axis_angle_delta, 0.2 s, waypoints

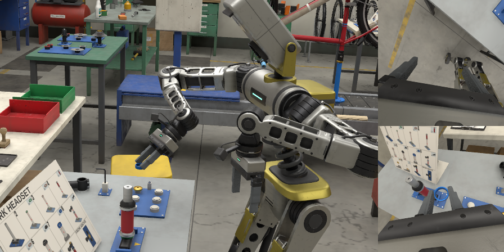R 464 -88 952, 75 13 -64, 16 -99 0, 34. L 300 380 1032, 0 0 -100, 0 -100 0, 110. Base. Camera 856 1611 1662, -29 -90 -31, -96 29 5

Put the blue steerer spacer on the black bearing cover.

right position: 2.5 4.4 2.2; rotation: 0.24 -0.55 0.80 0.1; gripper: 0.1
left position: 0.0 0.0 0.0; rotation: -1.00 0.08 0.00 0.1
base: 0.0 0.0 0.0
